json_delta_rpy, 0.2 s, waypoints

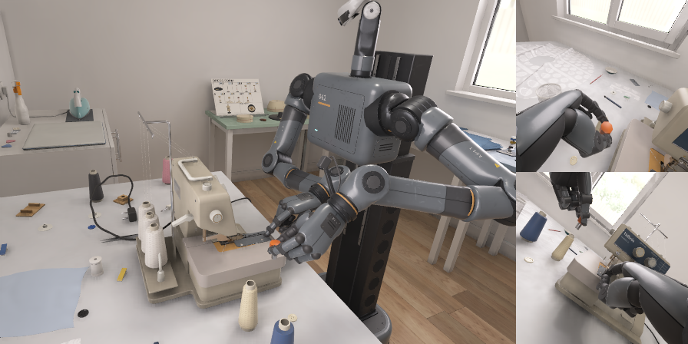R 393 155 818, 43 -3 -90, 90 -6 43, 0, tips 35 77 94, 30 110 120, 6 40 65, -13 38 60. L 512 303 913, 42 -60 -69, -72 -68 15, 6, tips 17 -31 123, 25 -62 124, 6 -45 64, -14 -43 56. Base. Camera 849 767 1312, -47 -79 -38, -87 49 6

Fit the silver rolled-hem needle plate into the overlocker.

{"right": {"position": {"x": 16.9, "y": -1.6, "z": -4.1}, "rotation": {"roll": -0.3, "pitch": 0.7, "yaw": 0.2}, "grip": 0.01, "thumb": {"thumb_x": 0.0, "thumb_y": 0.3, "thumb_z": 0.3}, "index": {"index_x": -0.8, "index_y": -4.2, "index_z": 1.5}, "middle": {"middle_x": 0.0, "middle_y": -0.1, "middle_z": 0.9}, "ring": {"ring_x": 0.2, "ring_y": 0.0, "ring_z": -0.1}}, "left": {"position": {"x": 1.2, "y": 0.3, "z": -0.3}, "rotation": {"roll": -0.3, "pitch": 0.2, "yaw": 0.1}, "grip": 0.00, "thumb": {"thumb_x": 3.8, "thumb_y": -11.8, "thumb_z": -3.0}, "index": {"index_x": -1.0, "index_y": 12.4, "index_z": -3.5}, "middle": {"middle_x": 0.0, "middle_y": -0.1, "middle_z": 0.0}, "ring": {"ring_x": 0.1, "ring_y": -0.1, "ring_z": 0.0}}, "base": {"forward": 0.2, "left": 0.0, "turn_left": 0.0}}
